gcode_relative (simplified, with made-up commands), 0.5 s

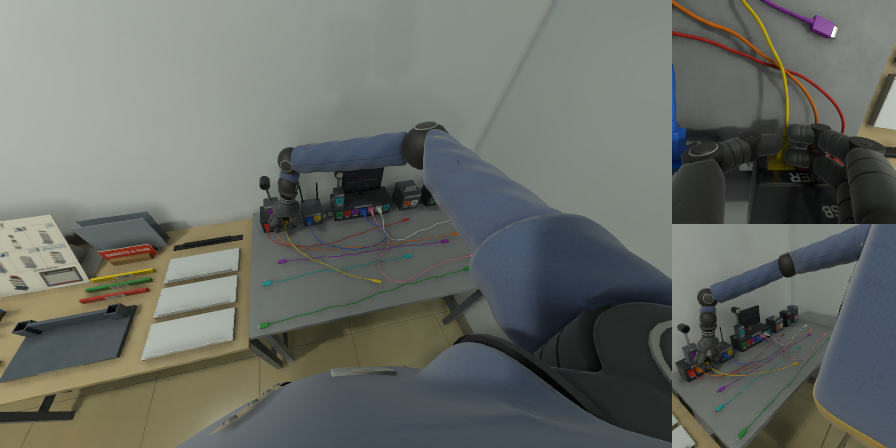R 804 73 826, 3 21 -98, -14 97 20, 2, tips 0 -13 158, 15 12 158, -15 11 160. Base. Head -12 50. Camera 131 -20 1624, 62 -13 -77, -21 -98 0

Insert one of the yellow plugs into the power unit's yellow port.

G91 G1 X-5.4 Y-0.5 Z-0.9 A0.0 B0.0 C0.0 S21.4
M100 (thumb) 0.0 -30.0 14.5
M100 (index) 0.0 24.5 9.9
M100 (middle) 0.0 29.0 10.4
M100 (base) 0.4 0.0 0.0
